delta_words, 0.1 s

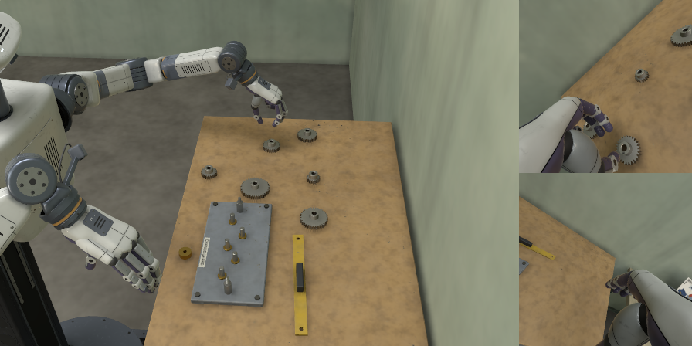R -239 748 647, 0 100 0, 97 0 -23, 96, tips 15 -12 123, 21 106 124, 4 106 125, -13 107 122, -28 104 102. L 11 1000 1437, 0 100 0, -98 0 20, 29, tips 16 -25 123, 23 -68 124, 6 -70 124, -10 -40 65, -21 -39 59. Camera 1105, -1 64 77, 100 1 0

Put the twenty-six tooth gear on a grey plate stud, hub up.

R left 4 near 7 tipaway 0 L right 10 down 35 away 7 tipaway 0 close 5t500499500i500499501m500500500r500500500l500500500
